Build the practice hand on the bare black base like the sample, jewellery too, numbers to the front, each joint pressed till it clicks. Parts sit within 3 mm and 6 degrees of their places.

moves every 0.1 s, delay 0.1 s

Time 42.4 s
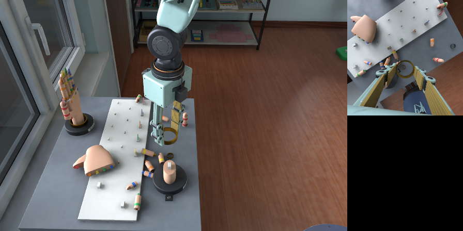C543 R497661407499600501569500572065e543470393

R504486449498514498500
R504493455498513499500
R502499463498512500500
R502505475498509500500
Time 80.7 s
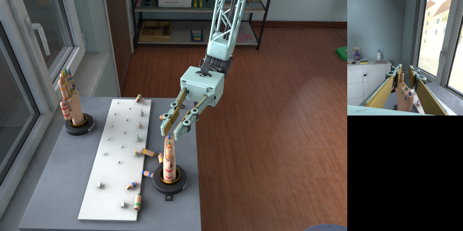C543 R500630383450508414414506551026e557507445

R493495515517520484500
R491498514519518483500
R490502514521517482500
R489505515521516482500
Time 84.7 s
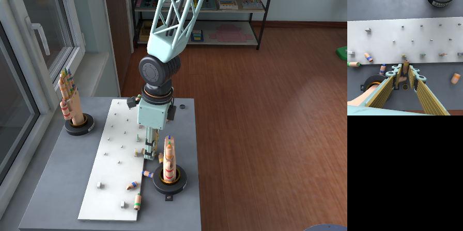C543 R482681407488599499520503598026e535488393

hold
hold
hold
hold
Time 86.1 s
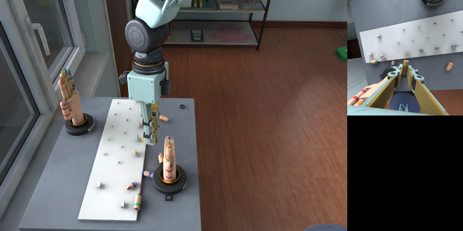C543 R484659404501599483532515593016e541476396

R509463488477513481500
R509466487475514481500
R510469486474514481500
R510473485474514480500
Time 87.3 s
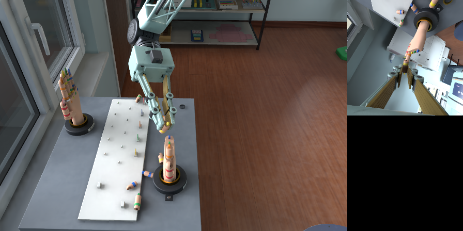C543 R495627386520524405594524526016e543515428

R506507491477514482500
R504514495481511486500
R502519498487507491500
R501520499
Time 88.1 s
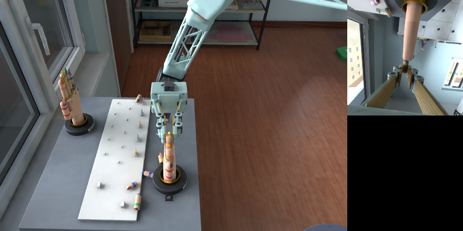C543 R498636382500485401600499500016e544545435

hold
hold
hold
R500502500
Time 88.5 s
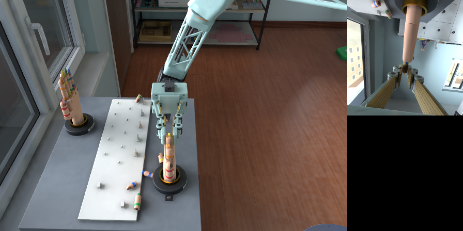C543 R498637382499485401600500499016e544545435

R500504500
R500506500
R500506500
R500505500
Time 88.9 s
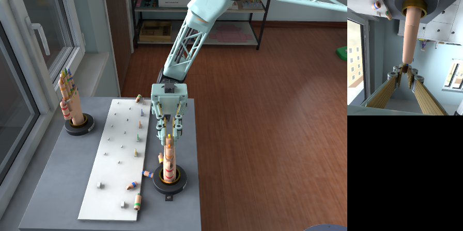C543 R498639382500486401600500500016e544546435

R500504500
R500503500
hold
hold
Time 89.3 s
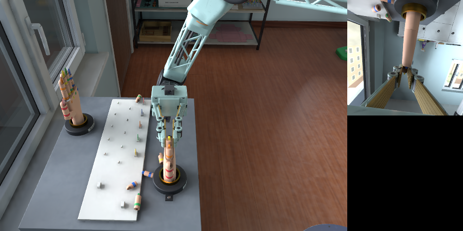C543 R498640382500485401600500500016e544548435

hold
R500502500501500500500
R500503500
R500504500502500500500
R500506501503500500500
R500508501
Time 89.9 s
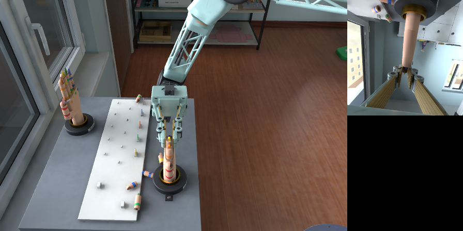C543 R498641382500486401600500500016e544548435

R500509501503500500500
hold
hold
R499505501503500500500
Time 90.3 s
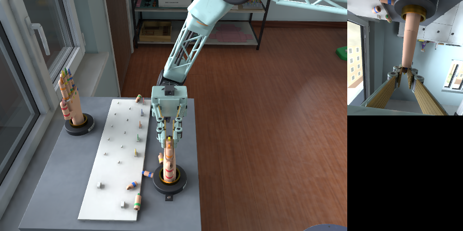C543 R498641382500486401600500500016e544549435

R499502500501500500500
R500500500
R500499500500500500500
hold
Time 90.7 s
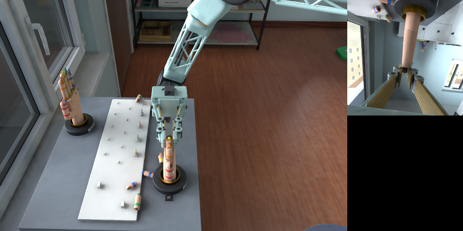C543 R498641382500486401600500500016e544548435

hold
hold
R500499500500500500510
hold
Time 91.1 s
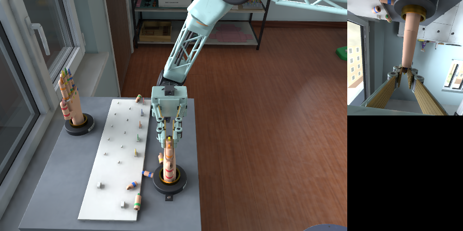C543 R498641382500486401600500500016e544549435

hold
hold
hold
hold
R500497502
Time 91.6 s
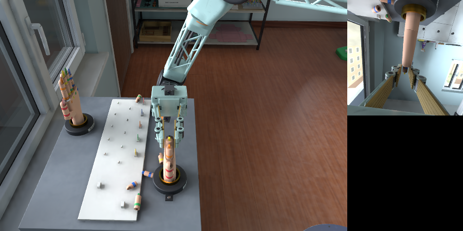C543 R498641382500486401600500500027e544548435

R500491506
R499484511503498502500
R497478515507495505500
R494479515512490509497
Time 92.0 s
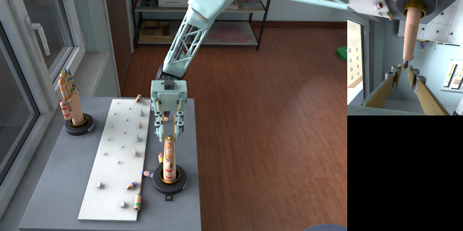C543 R498636386501488401600502501027e545545436

R490488510517485513500
R485499504520482515500
R483506501521480515500
R482511499521479515500
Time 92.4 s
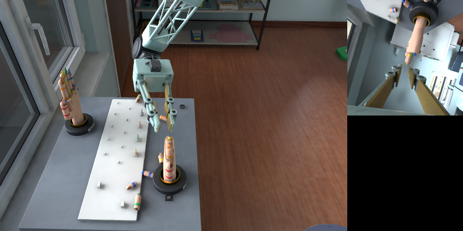C543 R493632390522515404595517525027e542532431

R481515498521478515500
R481520497520478514500
R480526496520477513500
R481534496520476512500
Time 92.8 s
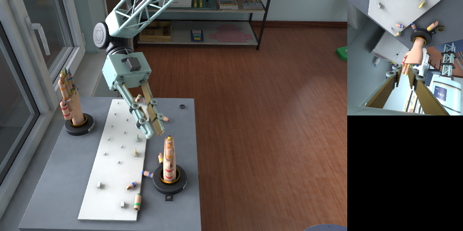C543 R485639390544546423578523558024e534528416

R481541495519474511500
R484547495517475509500
R487551495515478507500
R493546496512483505500
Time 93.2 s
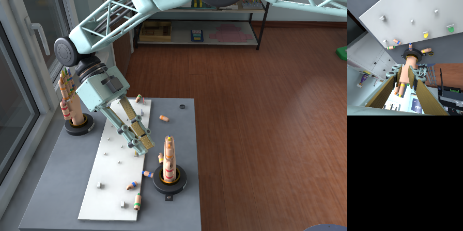C543 R478656388558568455550514585024e526535397

R497536498508489503500
R499525498505493502500
R500521499503495502500
R499515499502497502500
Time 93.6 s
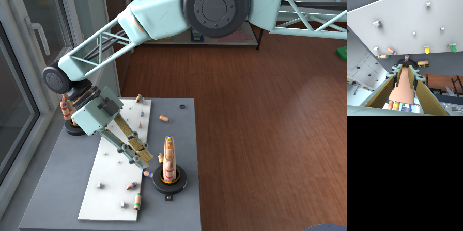C543 R477670387562573471536507593024e522546387

R500508499
hold
hold
hold
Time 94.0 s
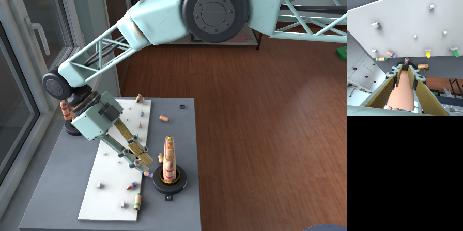C543 R477673387562574473534506594024e522548385

R500504500
R501509500
R502514500
R503516499499500501500
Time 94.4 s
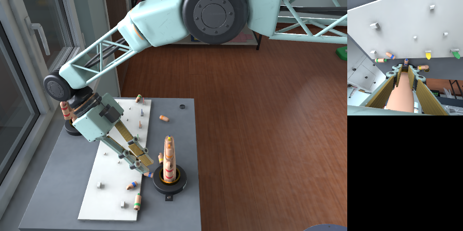C543 R477675387561574473534506594024e522549385

R503514499
R502510499
R501506499
R501504499
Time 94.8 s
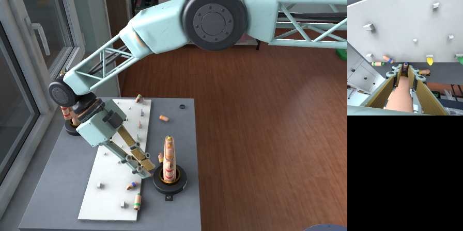C543 R478681387561574472534507594024e522552386

hold
R500501500
hold
R500500500500500500476
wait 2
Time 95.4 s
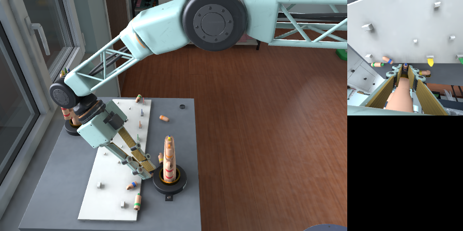C543 R478681387561574472534507594024e522553386

hold
hold
hold
hold
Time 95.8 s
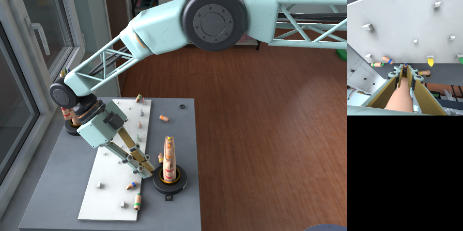C543 R478681386561574472534507594014e522553386

hold
R500493500
R500485500
R500474501501500502500
R500466501502499503500
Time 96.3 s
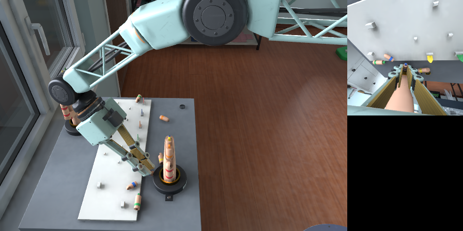C543 R478677387560575472534507594014e522550386

R501463500504498505500
R502465500505498507500
R504466501505498509500
R504467502505497510500
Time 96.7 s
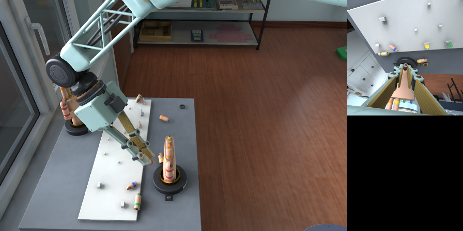C543 R479663387554581477532505595014e523525384

R505469501506497511500
R506471501506496512500
R507473501506495514500
R508474502506495515500
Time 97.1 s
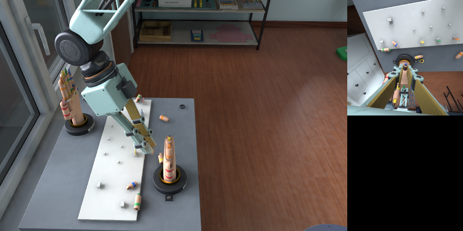C543 R482650387540591486526503596014e529494380

R509475502506495515500
R510476501506495516500
R510478501506494517500
R511480502505494517500
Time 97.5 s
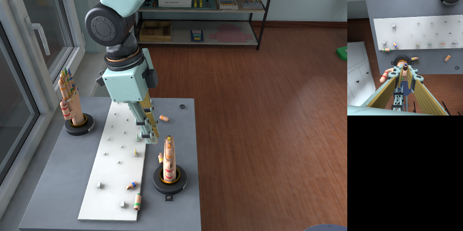C543 R486641388517598497519500598014e540467375

R512482503505494518500
R513483502504494518500
R513485501504494519500
R513487502503494520500
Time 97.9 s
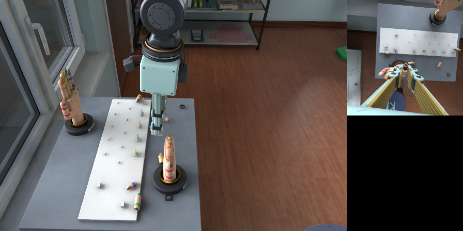C543 R491633388489599505510496599014e553447373

R513490503502495520500
R513492503501495519500
R513497500500496519500
R512501500500497519500
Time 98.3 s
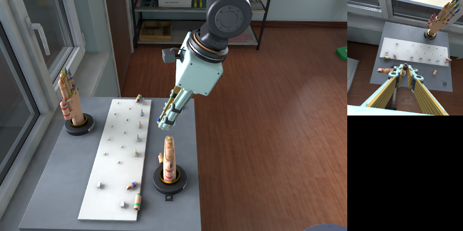C543 R497629389461592506504495600014e561438375

R512505501499497518500
R510510501497498518500
R508514501496499516500
R505516501497499514500
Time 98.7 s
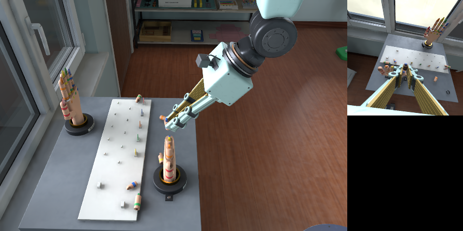C543 R502631390438579504502496600014e557445384

R503516500497499510500
R501514500498500506500
R500509500499500503500
hold
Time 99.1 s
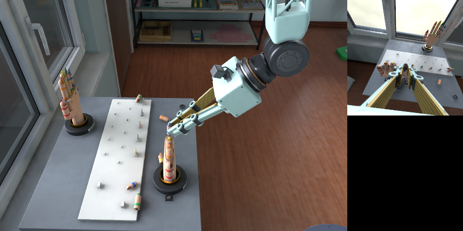C543 R504637390429570502502499600014e550459393

hold
hold
R499503500499499500500
R499506500
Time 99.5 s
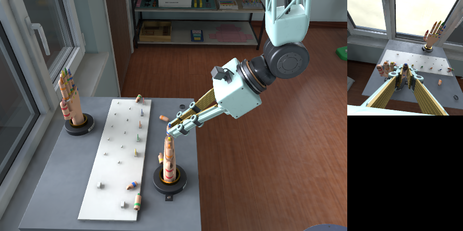C543 R504637390429570502502500600014e549461394

R500507500
R500506500
R500505500
R500504500500500499500
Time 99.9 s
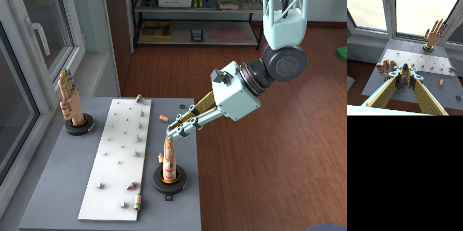C543 R504640390429570500501500600014e548464395

R500503500
hold
hold
R500502500
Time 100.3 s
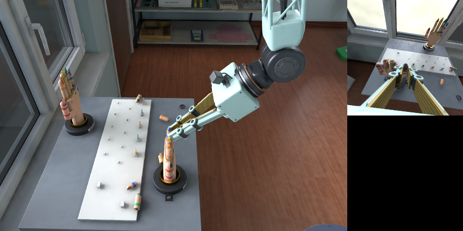C543 R504641390429571500501500600014e547464395

R499503500
R498505500500500499500
R498507500500500497500
R497509500
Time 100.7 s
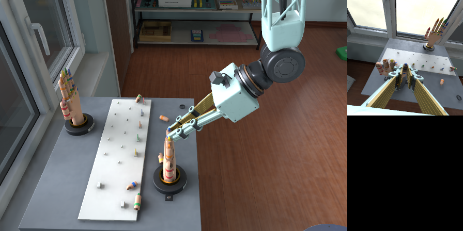C543 R503641390429571500501500600014e547465395

R497511500500500497500
hold
hold
R497510500
